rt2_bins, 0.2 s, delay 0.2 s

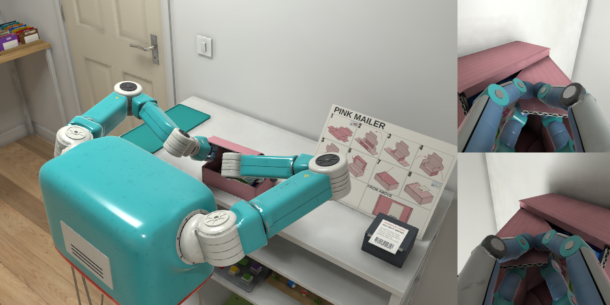R 489 -65 114, 80 12 -58, -50 67 -55, 3, tips 0 -9 124, 8 0 123, 0 8 124, -9 0 123. L 464 128 113, 80 8 -60, 33 77 55, 1, tips 0 7 123, 7 0 123, 0 -7 123, -8 0 122. Base. Camera -468 -719 968, 64 53 -56, 64 -77 1

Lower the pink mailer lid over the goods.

0 128 128 128 128 128 128 221 128 123 128 133 128 128 128 134 128 123 128 128 128 128 128 128 128 128 255 128 128 128 128 128 128 128 128 128 128 128 128 128 128 128
